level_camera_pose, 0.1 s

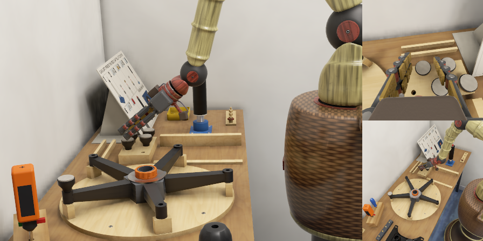R -185 482 1601, -75 64 15, 20 0 98, 51. Base. Camera 582, -1 28 96, 100 4 0
R454620650425564515520500598051 B500500500

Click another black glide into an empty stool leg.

R454626650425564515520500598051
